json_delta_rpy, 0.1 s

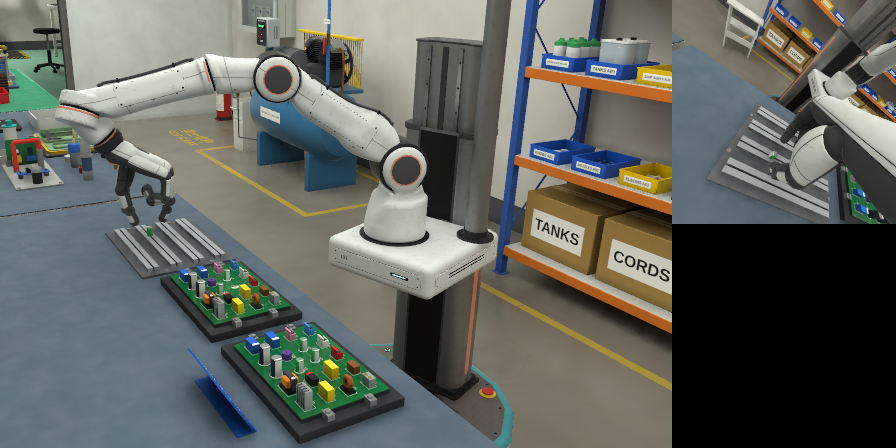R 487 -397 65, 1 0 -100, -93 36 -1, 25, tips 21 34 177, 22 99 178, 9 62 106, -14 57 94, -30 56 85. Base. Camera 1356 882 605, -72 -60 -35, -64 76 3

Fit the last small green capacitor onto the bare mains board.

{"arm": {"position": {"x": -0.2, "y": 0.1, "z": -6.0}, "rotation": {"roll": 0.0, "pitch": 0.0, "yaw": -0.5}, "grip": 0.14, "thumb": {"thumb_x": -0.1, "thumb_y": 2.7, "thumb_z": 0.0}, "index": {"index_x": 0.2, "index_y": -2.7, "index_z": 0.0}}}
